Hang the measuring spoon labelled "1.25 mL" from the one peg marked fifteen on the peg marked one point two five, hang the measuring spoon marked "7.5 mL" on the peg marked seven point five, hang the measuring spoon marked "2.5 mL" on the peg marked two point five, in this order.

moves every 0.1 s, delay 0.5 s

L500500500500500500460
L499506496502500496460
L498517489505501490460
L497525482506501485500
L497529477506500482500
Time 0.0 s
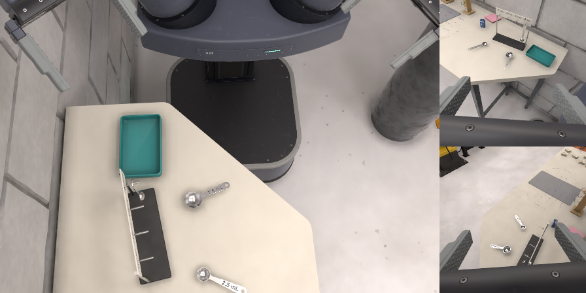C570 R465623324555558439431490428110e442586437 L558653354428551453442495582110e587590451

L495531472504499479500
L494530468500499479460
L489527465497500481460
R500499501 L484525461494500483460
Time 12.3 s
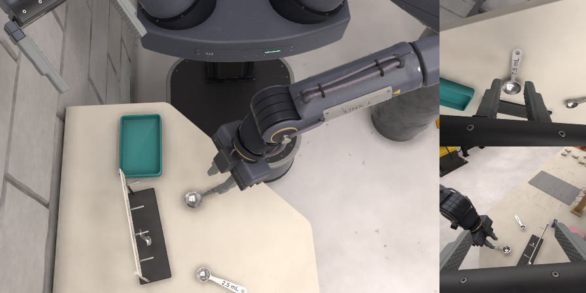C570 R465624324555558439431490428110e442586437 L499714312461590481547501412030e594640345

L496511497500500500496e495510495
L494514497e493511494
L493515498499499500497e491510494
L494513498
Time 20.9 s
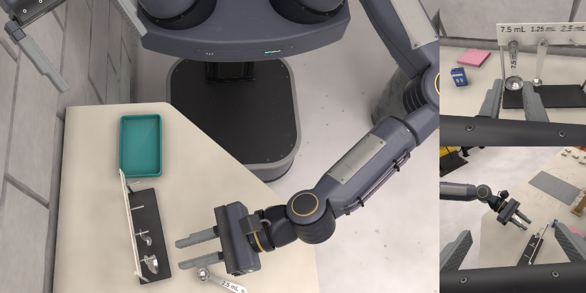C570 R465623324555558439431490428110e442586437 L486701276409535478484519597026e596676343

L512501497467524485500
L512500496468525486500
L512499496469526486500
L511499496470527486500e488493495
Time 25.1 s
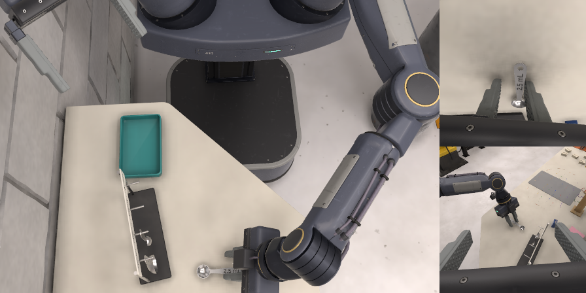C570 R465623324555558439431490428110e442585437 L505724274450587503495500400030e579672337

L494498496500493500497
L494501497499493500500e498504499
L496501498499496500497
hold
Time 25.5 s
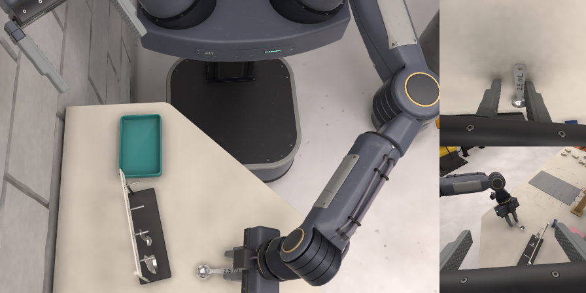C570 R465624324555558439431490428110e442585437 L505724274450587503495500400030e579672337

hold
L501499501500500500497
hold
L500499501500500500497
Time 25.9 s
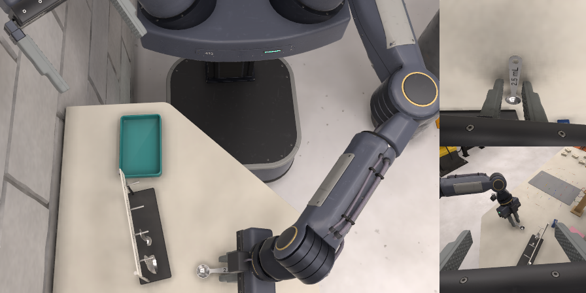C570 R465624324555558439431490428110e443586437 L502724272450587498504500400021e578673337

hold
L500500501500500500497
hold
L501499501500500500497
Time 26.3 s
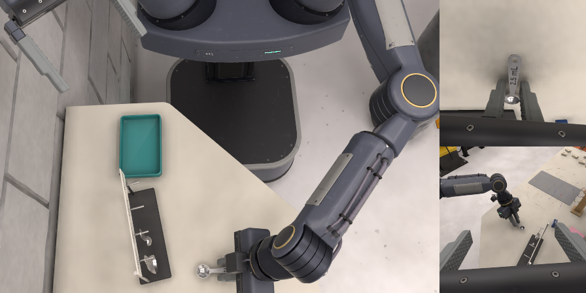C570 R465623324555558439431490428110e443586437 L502724272450587498505500400018e578672337

hold
hold
hold
L501494502500500501500
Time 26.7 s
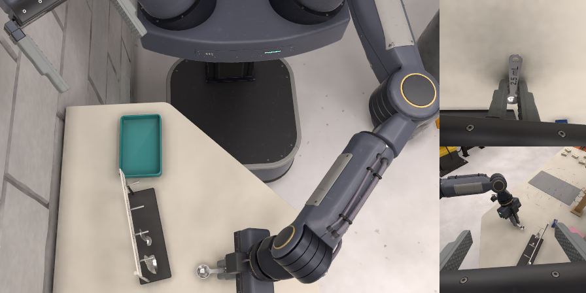C570 R465624324555558439431490428110e443586437 L502724272450587498505500400012e578672337

L501488502500500501496
L503478502500499502508
L503471503501497503500
L502470506506489505500
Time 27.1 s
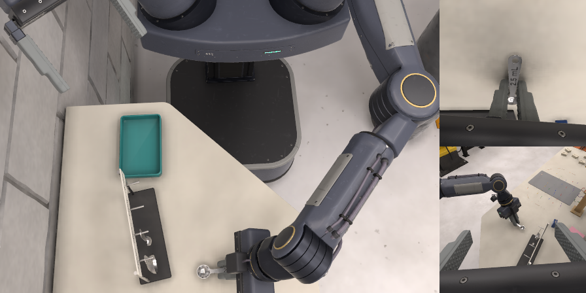C570 R465624324555558439431490428110e443586437 L502724272450587498505500400011e578672337

L498472508512480507500e513494503
L495480511518473509500e515499504
L492488512522468509500e515501505
L491493513524466509500e515503505
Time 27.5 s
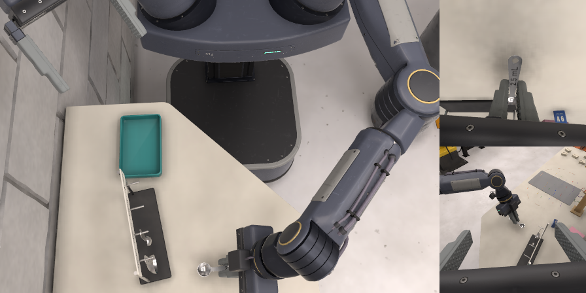C570 R465624324555558439431490428110e443586437 L503717272448585497506500400010e579670337

L491495513525466509500e514503505
L491496513526467510500
L491496513526468510500
L491497513528468510500
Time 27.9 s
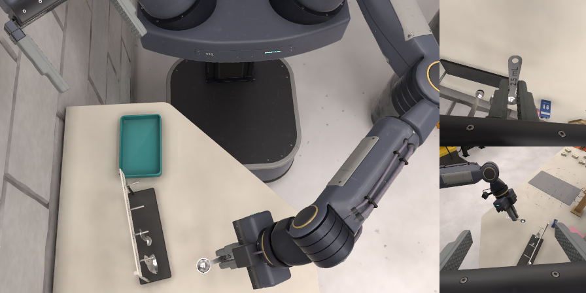C570 R465624324555558439431490428110e443586437 L501707276440580496537523410011e586667338

L491496513528469511500e512501505
L491496512529469512500e510501504
L491496512530470512500e511498505
L491496513530472512500e509496504
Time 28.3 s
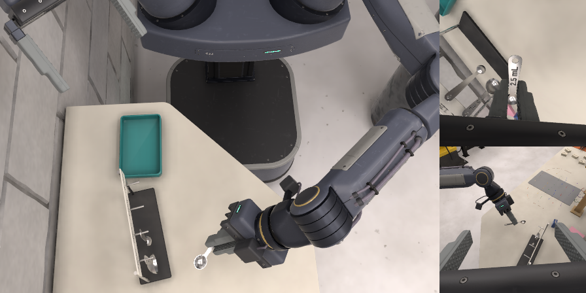C570 R465623324555558439431490428110e442586437 L497705281432573492567557453011e592667340

L491496513530473512500e508495503
L491495512531473512500e507493504
L491496513533473513500e507491504
L491496514533474514500e507491504
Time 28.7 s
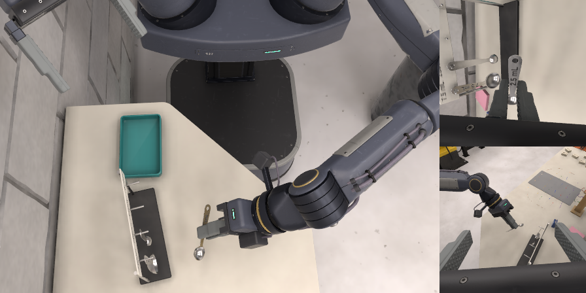C570 R465623324555558439431490428110e442586437 L493704286425565489563576516011e597667343

L491496513532476514500e505491503
L490496512532477514500e501490501
L489496510530480513500
L486498507524484511500
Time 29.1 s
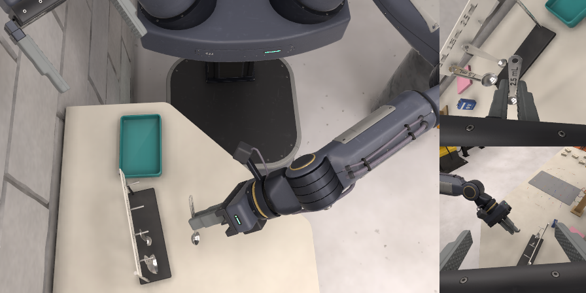C570 R465624324555558439431490428110e442586437 L489703291419557485532564570011e601664344

L483500504517489508500
L481502501510494505500
L480502498504497502500
L483502497
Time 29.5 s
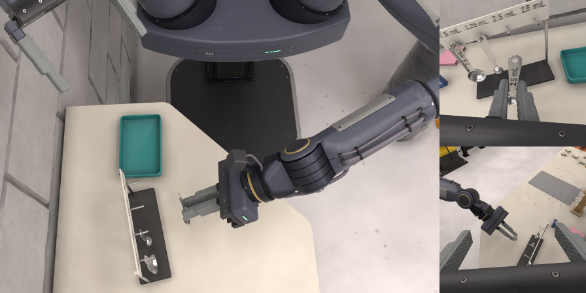C570 R465623324555558439431490428110e442586437 L484701297414547480487519597011e602658345

L487501498500500500500
hold
L499499501
hold
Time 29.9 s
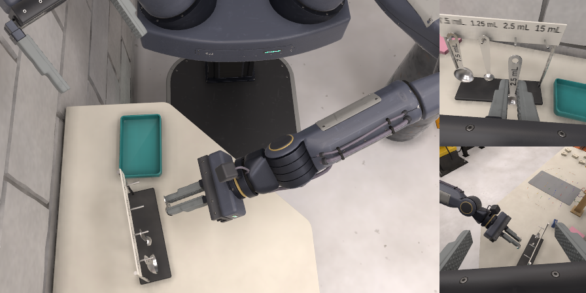C570 R465624324555558439431490428110e442586437 L476702297413543478475500597011e596656342

hold
L497500500
L494501499
L493502499
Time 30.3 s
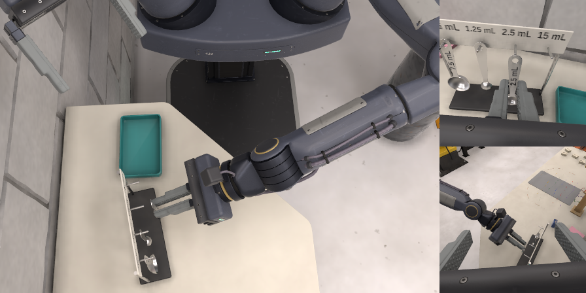C570 R465623324555558439431490428110e442586437 L472702296413543478475500597011e592656341

L492501499
L491500499
L491501499
L492502500
L494501500
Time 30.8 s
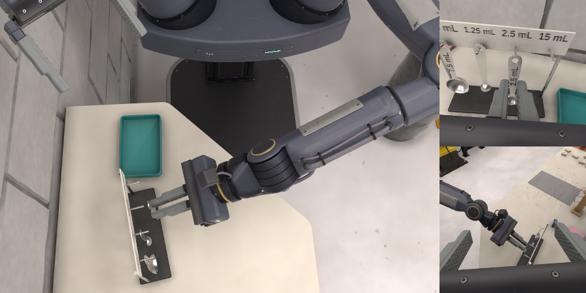C570 R465624324555558439431490428110e442586437 L471703296413544478475500597011e591656340

L498500499
hold
hold
hold
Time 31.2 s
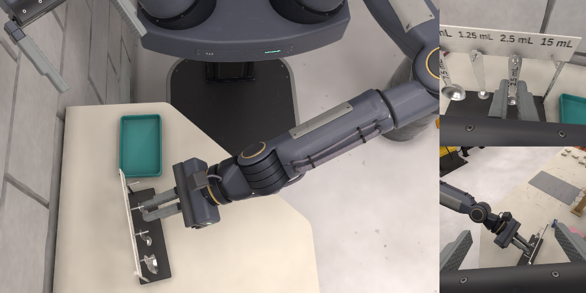C570 R465624324555558439431490428110e442586437 L466704295413544478476500597011e586657339

L500499502500500500515
hold
hold
hold
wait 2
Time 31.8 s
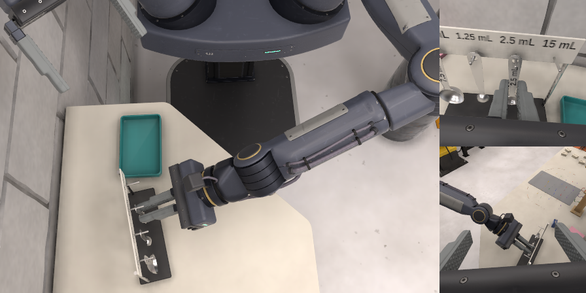C570 R465624324555558439431490428110e442586437 L466704294413544478475500597011e585657339

L504499501
L509499503
L518497505
L527495507e526499509
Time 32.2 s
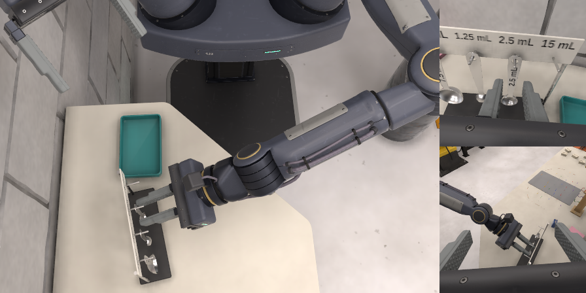C570 R465624324555558439431490428110e442586437 L465704295413544478475500597026e585657339

L531489509500500500540e530496512
L533480509500500500540e532492515
L530474509500500500540
L527470508500500500540
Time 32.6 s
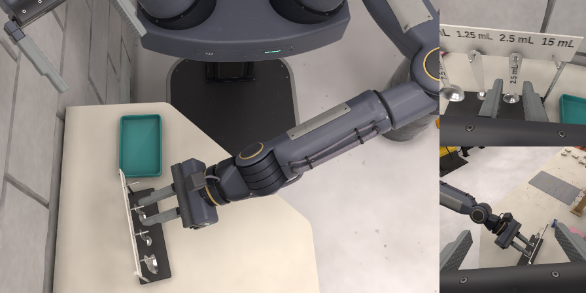C570 R465624324555558439431490428110e442586437 L467704295413544478476500597026e587657339

L521474507500500500540
L514482504500500500540
L508489502500501500540
L503496502500501500530
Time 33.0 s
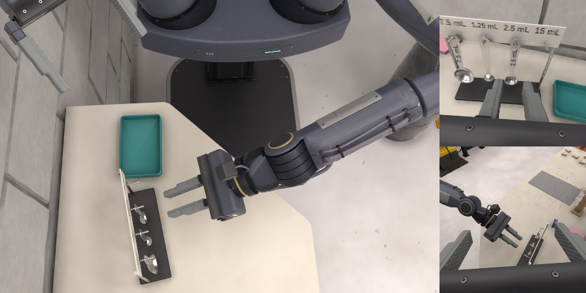C570 R465624324555558439431490428110e442586437 L481698298413544477475500597035e602652346

L500499501
hold
L500499501
hold
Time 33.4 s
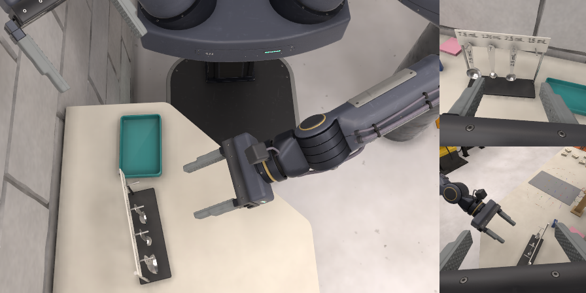C570 R465623324555558439431490428110e442586437 L489689300413544477475500597080e608647350

hold
hold
hold
hold
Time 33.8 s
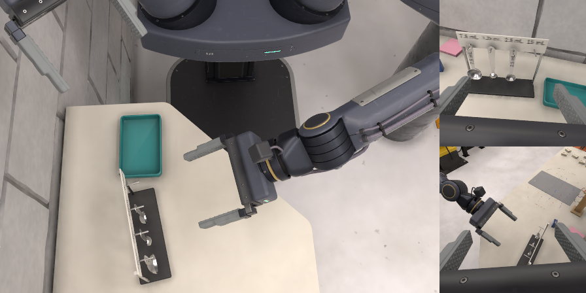C570 R465624324555558439431490428110e442586437 L490688301413544478475500597110e608648351

hold
hold
hold
hold
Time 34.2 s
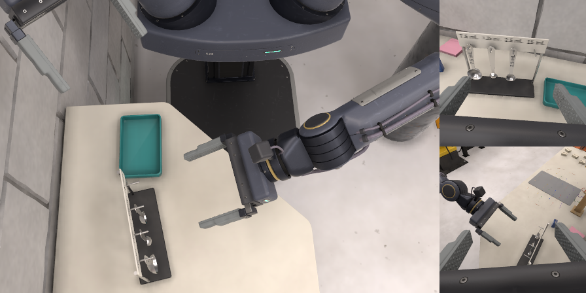C570 R465623324555558439431490428110e442586437 L490688301413544478475500597110e608648351

hold
hold
